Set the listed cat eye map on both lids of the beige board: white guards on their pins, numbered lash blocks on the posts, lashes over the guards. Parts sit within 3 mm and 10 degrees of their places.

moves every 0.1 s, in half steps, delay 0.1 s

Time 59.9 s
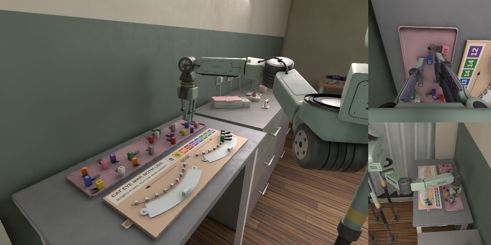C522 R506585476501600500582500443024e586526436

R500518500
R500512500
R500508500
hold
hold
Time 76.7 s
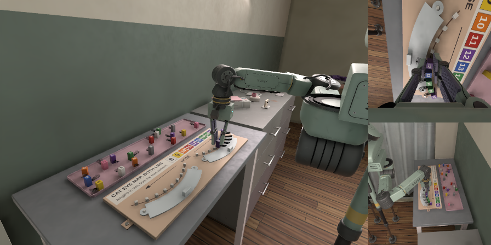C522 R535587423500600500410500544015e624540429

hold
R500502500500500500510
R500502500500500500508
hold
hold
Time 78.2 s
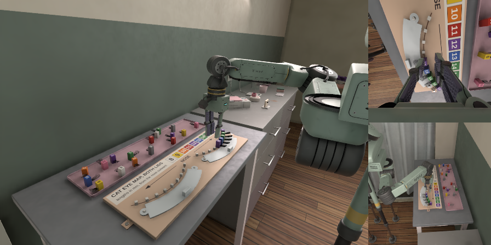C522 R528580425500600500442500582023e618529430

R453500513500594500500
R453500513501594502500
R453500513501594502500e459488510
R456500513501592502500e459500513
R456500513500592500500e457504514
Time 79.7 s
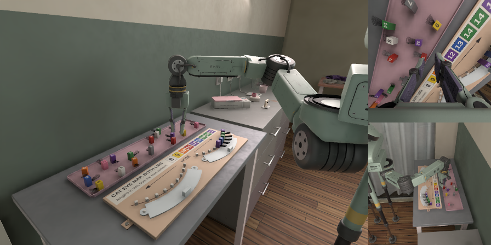C522 R493580434500600500597500477023e584522435

R484510506501534502500
R493512504501518502500
R498510501
R500508500500502500500
hold
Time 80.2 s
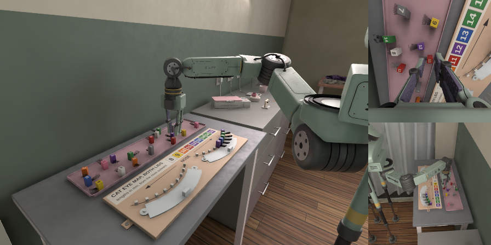C522 R491583435500600501592500460023e582522435

hold
hold
R499512498
R499522498
R500526497
R502522499
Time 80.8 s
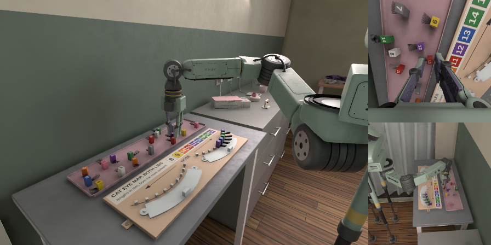C522 R491586435500600500592500460023e581524435

R501518502
R501512502
hold
R500500500
hold
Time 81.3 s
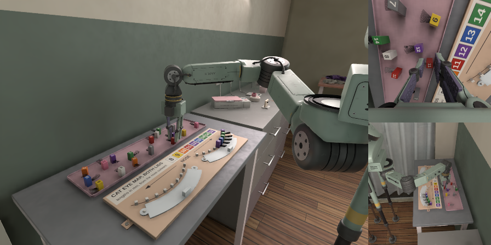C522 R491589435500600501592500460023e582525436

hold
R500500500500500500485
hold
hold
hold
hold
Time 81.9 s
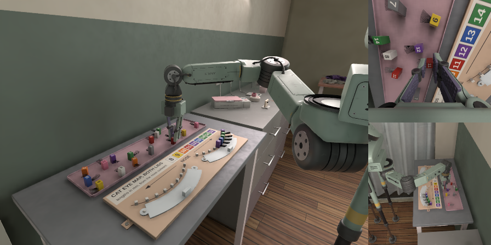C522 R491589435500600501592500460015e582525436

hold
hold
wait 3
R500490500
R500472500
R500456500500498500500
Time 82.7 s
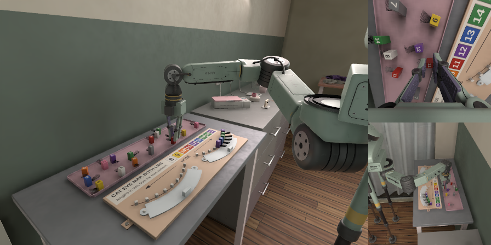C522 R491587435500600500592500460014e582524435

R502446499500494500500
R509452495500484500500
R516458492500466500500
R528474487500444500500
R537488485499424498500
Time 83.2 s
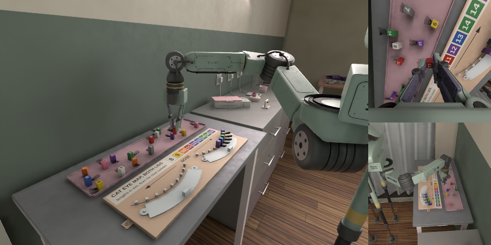C522 R495575433499600501599501483014e585520434

R543500483499414498500e536530509
R546502480500406500500
R546502480500406500500
R543500480499408498500
R543500480499406498500
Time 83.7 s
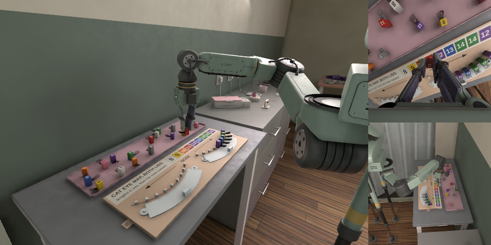C522 R506575429499600500581500559014e595528436

R543500480500408500500
R546500480500406500500e543506493
R544500482499408498500e542502491
R546500480499406498500e543492486
R545500479500406500500e544502487
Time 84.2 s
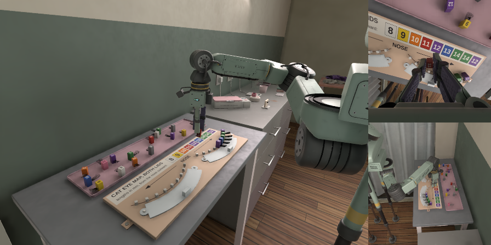C522 R518575423499600500504500600014e606530434

R546500480500406500500e541502487
R546500480500406500500e541500484
R542506481499414498500e537508488
R534512485499428498500e533500486
R522520489499448498500e524494488
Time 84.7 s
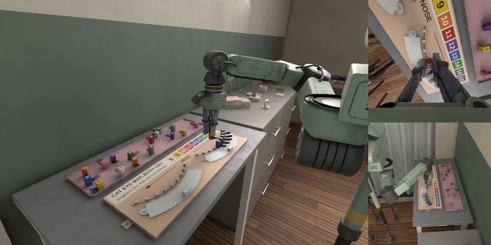C522 R528576419499600499440500580014e616531431

R515526496500468500500e516500492
R507528496500484500500
R503526500
R500516500
R500508500
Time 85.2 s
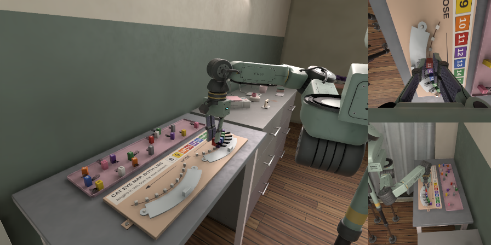C522 R530582418500600499429501570014e619533430

hold
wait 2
R500502500
R501504502
R501508502
R501512502
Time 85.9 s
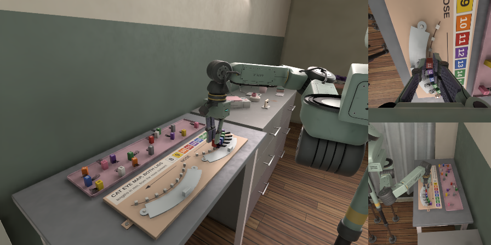C522 R530583418500600499429500570014e619533430

R500512500
R500512500
R500512500
R500512500
R500508500
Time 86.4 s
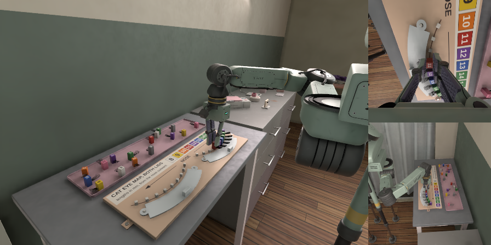C522 R530587418500600499429500570014e619535430

hold
hold
R500502500500500500510
R500502500500500500509
hold
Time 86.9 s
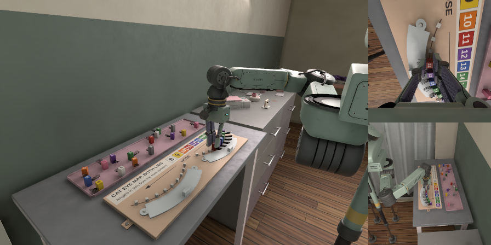C522 R530588418500600499429500570020e620535430

hold
R500496500
R500488500
R499478498
R495472497
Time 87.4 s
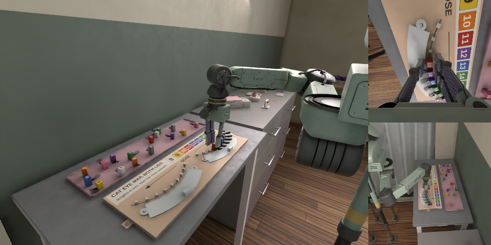C522 R530585418500600499429500570023e619534430

R485470494500502500500
R463474486500506500500
R438482478500510500500
R406492468500514500500
R384498460500518500500
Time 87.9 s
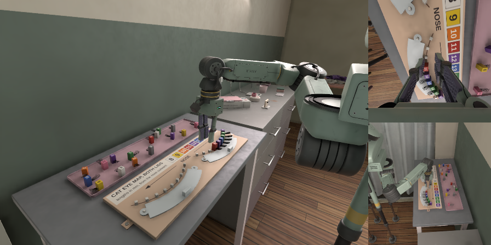C522 R515580413500600499435501576023e606528434

R375500455500520500500
R376500457501520502500
R374500456501520502500
R372500455501520502500
R372500455501520502500
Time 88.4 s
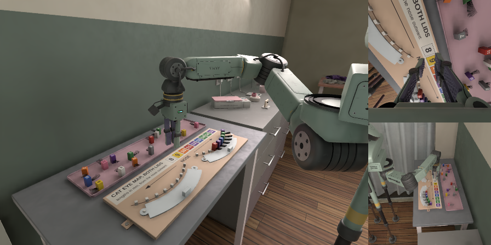C522 R486580402501600500448501585023e570521434

R376500457500520503500
R374500456500522503500
R375502458501520502500
R374500456501520502500
R375500458501520502500
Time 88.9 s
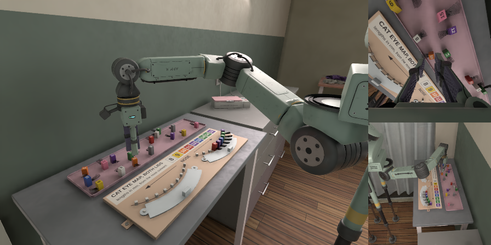C522 R454580391501600500463501593023e539521423

R374500456500520503500
R378502458500520503500
R395506464503516503500
R420510475503512503500
R448510484501508502500
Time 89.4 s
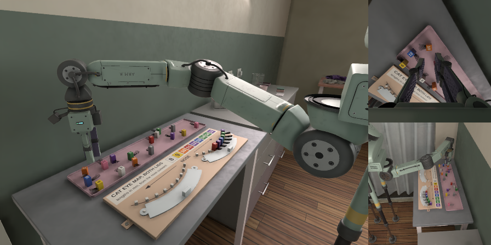C522 R427580381501600500478500598023e514526403

R471512493501506502500
R489512499
R497510503
hold
hold
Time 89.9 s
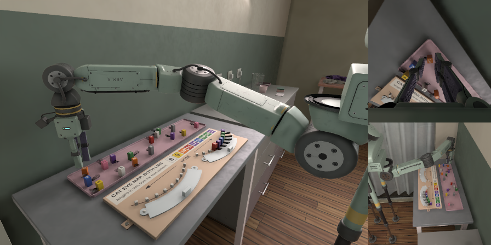C522 R423583380500600500480500598023e511528400

hold
R500512500500490500500
R500524500500482500500
R500528500500484500500
R500524500500490500500
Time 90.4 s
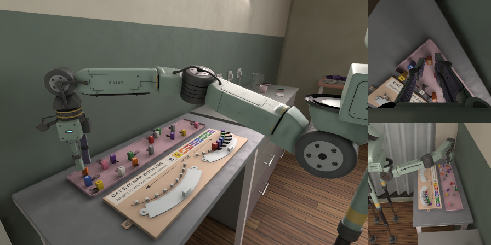C522 R423586380500600500472500596023e511530401

R500516500
R500512500500498500500
hold
hold
hold
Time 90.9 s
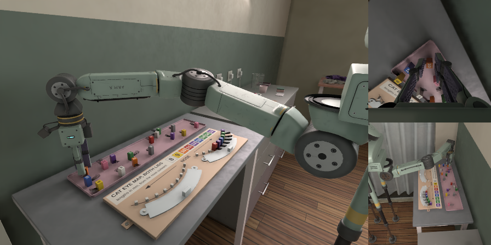C522 R423589380500600500470500595023e511531401

R500500500500500500485
hold
hold
hold
hold
hold
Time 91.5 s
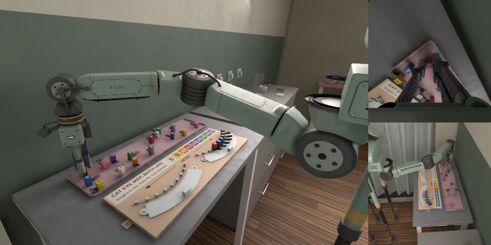C522 R423589380500600500470500595015e511531401

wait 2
R500496500
R500480500
R500462500
R504450502
R514448504
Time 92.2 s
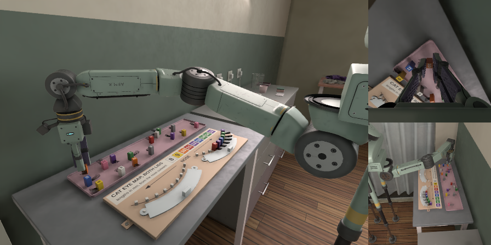C522 R423584380500600500470500595014e511528400

R533456512500496500500
R556464518500494500500
R585482528499492498500
R606492534499490498500
R617500538499488498500
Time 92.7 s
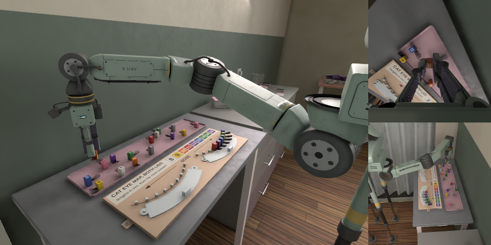C522 R437575385499600501466499594014e526522413

R620500539499488498500e604502575
R621502540497488497500e604520573
R620502541497490497500e605520561
R621500540499490498500
R621500537500488497500
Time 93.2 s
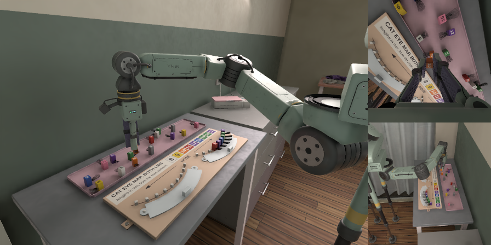C522 R467575395499600500457499590014e554523430

R620500539500488497500
R618502540497488497500
R620500541499488498500
R618500540499488498500
R619500537500488497500e627504494
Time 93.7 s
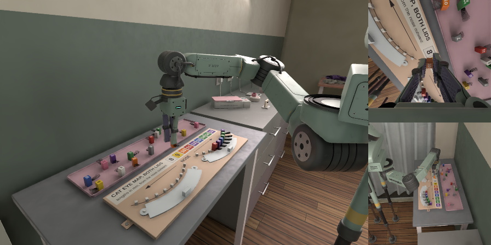C522 R501575406499600500446499584014e586526436

R616502537500490497500
R602508533499490498500
R578518526499492498500
R551526518
R529530510500498497500
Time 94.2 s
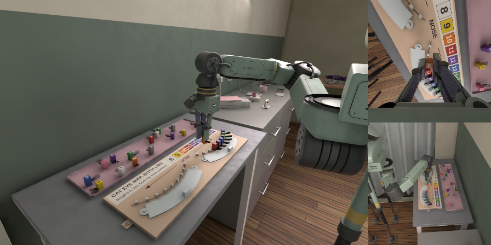C522 R523578413499600500440500580014e611531433

R512528505
R504522502
R500512500
hold
hold
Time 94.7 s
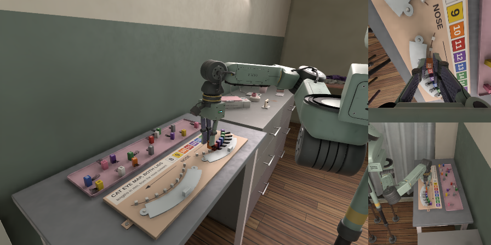C522 R525583414500600500440500580014e612533433

hold
R500502500
R500506503
R500510503
R500512500
R500512500
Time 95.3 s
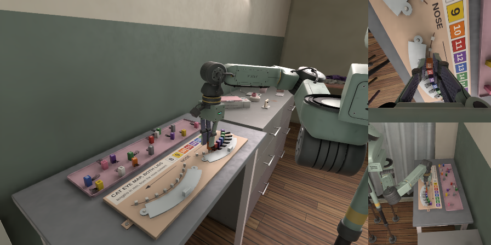C522 R525585414500600500440500580014e612534433

R500512500
R500512500
R500510500
R500508500
R500506500
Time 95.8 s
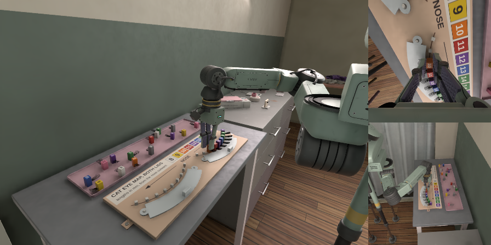C522 R525587414500600500440500580014e613535433

hold
hold
R500502500498500501510
R500502500500500500509
hold
hold
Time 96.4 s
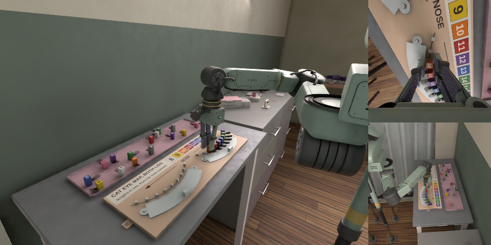C522 R525588414500600500440500580023e613535433

R500494500
R500484500
R498474501498502501500
R498468501498506501500
R495472509500518500500
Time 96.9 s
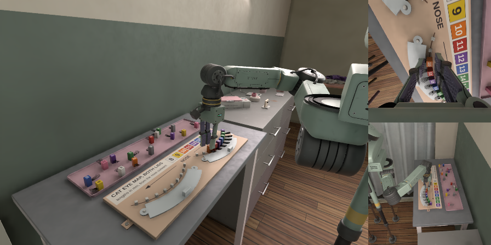C522 R525584414499600499441500581023e613533433

R491478518502536499500
R484486528500558500500
R479494538500580500500
R474498544500594500500
R474500547500600500500
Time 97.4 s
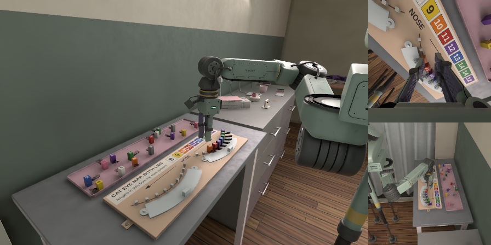C522 R521580421500600500484500599023e610525431

R474500547500600500500
R476500546501598502500e479500507
R474500547501600502500e476506509
R474500547501600502500e477498506
R474498547500600500500e474504509
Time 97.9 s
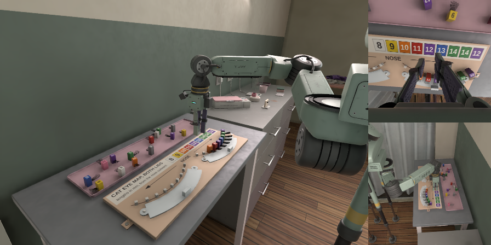C522 R514580433500600500566501575023e604522432

R473500546500600500500e472506510
R474504547500600500500e473494504
R474500547503600500500e471500506
R476498546503600500500e471510509
R474500547500600500500e468502505
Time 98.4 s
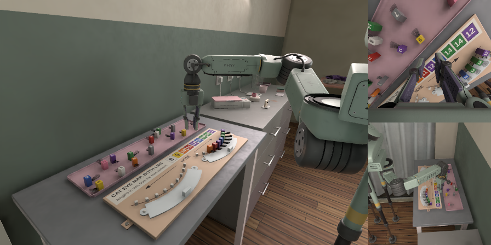C522 R508580444500600500600500497023e597524434

R476502543500592500500e470490501
R481504534503576500500
R486508524503554500500
R491510515500534500500
R495510507500516500500
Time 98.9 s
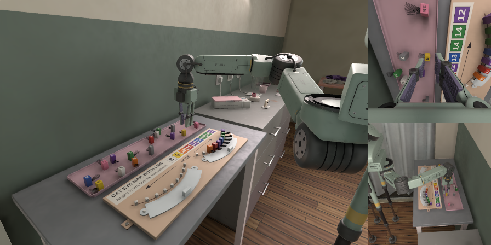C522 R503581453500600500576500435023e591522434

R500510503
R500508500
hold
R500500500
hold
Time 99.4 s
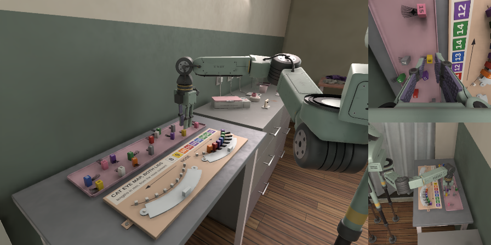C522 R502583454500600501573500432023e591522435

hold
R500512500
R500524500
R500528500
R503522500
R503516500
R500510500
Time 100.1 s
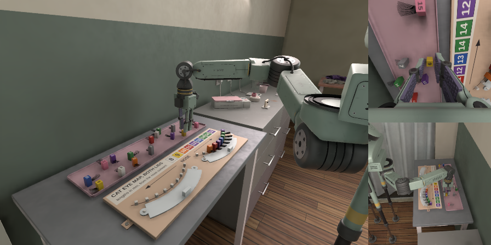C522 R503588454500600500573500432023e591525435

hold
hold
hold
R500500500500500500485
hold
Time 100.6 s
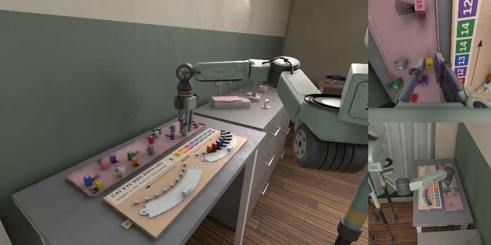C522 R503589454500600501573500432023e591525435

hold
hold
hold
hold
hold
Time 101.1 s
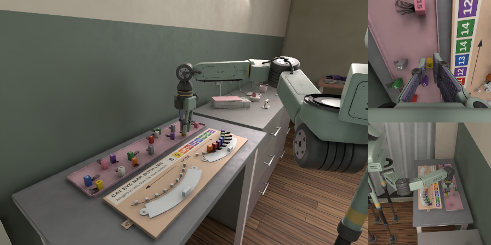C522 R502589454500600501573500432014e591525435

hold
R500498500
R500482500
R500462500
R502450499500496500500
R503448495500490500500
R504456486500474500500
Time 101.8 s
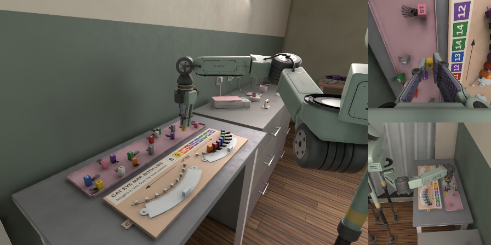C522 R503580454500600501576500434014e591521434

R509466477500456500500
R514482463500434500500
R517494455499416498500
R518500449499408498500
R518502449499406498500e521528506
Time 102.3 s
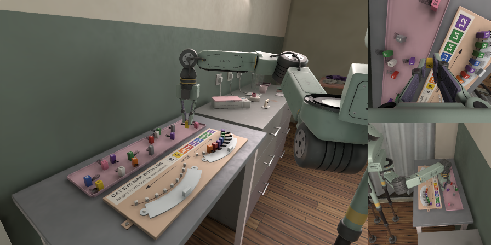C522 R506575444500600501599500488014e596522434

R519500448500406500500
R521500449499404498500
R518500449499406498500
R519502448499404498500
R519500448497404500500
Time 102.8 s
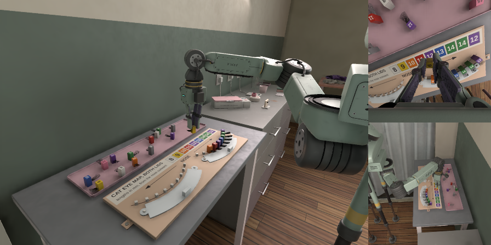C522 R511575431500600501575500566014e601528435

R519500451497406500500
R516500450500406500500e513498497
R518500449500406500500e510496497
R519500448499406498500e512500498
R519502451499408498500e510496497
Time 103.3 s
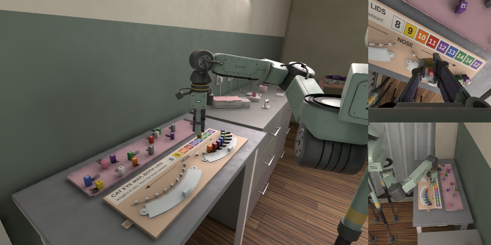C522 R516575418499600500501500600014e604531435

R515508459499420498500e506498498
R513516466500436500500
R508526478498460501500
R504528489500478500500
R501526494499490498500
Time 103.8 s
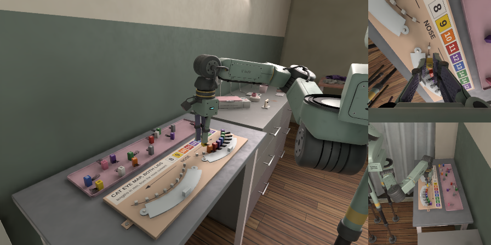C522 R519580410500600500454500589014e605533435

R500522497
R500514500
hold
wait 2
R500500500
R500504500
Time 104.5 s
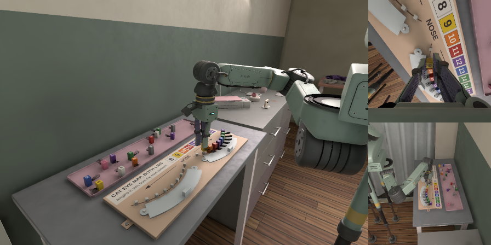C522 R519583410500600499452501588014e605535436

R498510501
R498512501
R500512500
R500512500
R500512500
